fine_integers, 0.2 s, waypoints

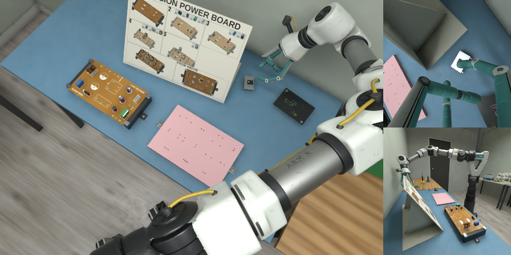R 364 -706 125, 28 33 -90, -59 -68 -44, 59, tips 0 54 154, 23 14 200, -23 13 200. Base. Camera 47 -215 983, 28 -20 -94, -53 -85 3
36432,-70647,12460,-25354,9494,-2121,5863,0,5360,15392,2313,1388,20002,-2328,1282,19955,0,0,0

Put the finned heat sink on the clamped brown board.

36669,-71460,7175,-25330,8936,-2288,5881,0,5368,15380,2299,1415,19995,-2381,1280,19950,-43,29,-2
